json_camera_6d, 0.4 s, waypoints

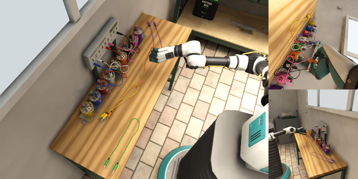R 95 -197 1137, -63 -37 69, -72 60 -35, 2, tips 18 34 106, 19 56 108, 6 46 62, -11 43 55, -22 42 51. Base. Camera 1064, -1 -51 -86
{"arm": {"position": [0.095, -0.197, 1.137], "rotation": [0.283, 0.714, 0.640, -0.724, 0.597, -0.347], "gripper": 0.002, "thumb": [0.018, 0.034, 0.106], "index": [0.019, 0.056, 0.108], "middle": [0.006, 0.046, 0.062], "ring": [-0.011, 0.043, 0.055], "little": [-0.022, 0.042, 0.051]}, "base": [0.000, 0.000, 0.000]}

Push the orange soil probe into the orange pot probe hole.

{"arm": {"position": [0.044, -0.217, 1.149], "rotation": [0.258, 0.705, 0.660, -0.724, 0.594, -0.351], "gripper": 0.000, "thumb": [0.019, 0.048, 0.099], "index": [0.021, 0.044, 0.100], "middle": [0.007, 0.045, 0.062], "ring": [-0.011, 0.043, 0.055], "little": [-0.021, 0.042, 0.051]}, "base": [0.000, 0.000, 0.000]}
